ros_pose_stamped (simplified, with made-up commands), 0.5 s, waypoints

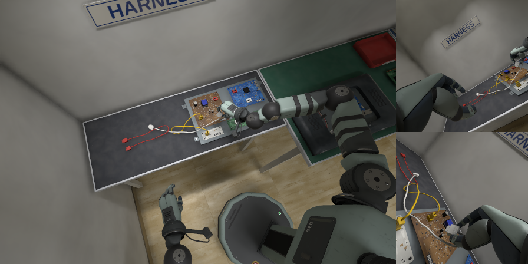R 571 -316 128, 32 -7 -94, 92 -22 33, 10, tips 13 23 105, 13 53 106, 6 37 55, -8 35 49. L 522 96 294, 20 -46 -86, -81 41 -41, 21, tips 13 -16 104, 13 -63 105, 5 -37 62, -8 -34 55. Base. Camera 445 97 985, 18 -30 -94, -84 -54 1
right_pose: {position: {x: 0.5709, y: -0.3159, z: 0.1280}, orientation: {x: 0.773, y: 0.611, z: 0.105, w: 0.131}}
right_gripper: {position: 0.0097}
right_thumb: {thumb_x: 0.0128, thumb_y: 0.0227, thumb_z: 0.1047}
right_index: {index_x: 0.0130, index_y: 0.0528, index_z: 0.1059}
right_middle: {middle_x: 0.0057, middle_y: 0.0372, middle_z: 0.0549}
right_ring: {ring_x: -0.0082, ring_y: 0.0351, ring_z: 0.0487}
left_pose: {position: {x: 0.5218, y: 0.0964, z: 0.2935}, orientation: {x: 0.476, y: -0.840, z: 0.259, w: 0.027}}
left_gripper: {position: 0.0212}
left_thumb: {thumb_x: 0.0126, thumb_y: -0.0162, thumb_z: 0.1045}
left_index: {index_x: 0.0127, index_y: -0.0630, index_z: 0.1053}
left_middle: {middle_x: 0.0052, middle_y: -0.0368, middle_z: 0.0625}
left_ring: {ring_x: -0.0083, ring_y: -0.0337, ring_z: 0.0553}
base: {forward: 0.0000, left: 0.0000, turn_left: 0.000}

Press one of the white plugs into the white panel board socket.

right_pose: {position: {x: 0.5356, y: -0.3411, z: 0.1276}, orientation: {x: 0.579, y: 0.787, z: -0.006, w: 0.214}}
right_gripper: {position: 0.0000}
right_thumb: {thumb_x: 0.0133, thumb_y: 0.0308, thumb_z: 0.1027}
right_index: {index_x: 0.0142, index_y: 0.0445, index_z: 0.1036}
right_middle: {middle_x: 0.0056, middle_y: 0.0371, middle_z: 0.0542}
right_ring: {ring_x: -0.0082, ring_y: 0.0345, ring_z: 0.0482}
left_pose: {position: {x: 0.5217, y: 0.0964, z: 0.2935}, orientation: {x: 0.476, y: -0.840, z: 0.259, w: 0.027}}
left_gripper: {position: 0.0209}
left_thumb: {thumb_x: 0.0128, thumb_y: -0.0164, thumb_z: 0.1045}
left_index: {index_x: 0.0126, index_y: -0.0631, index_z: 0.1053}
left_middle: {middle_x: 0.0051, middle_y: -0.0370, middle_z: 0.0628}
left_ring: {ring_x: -0.0082, ring_y: -0.0334, ring_z: 0.0559}
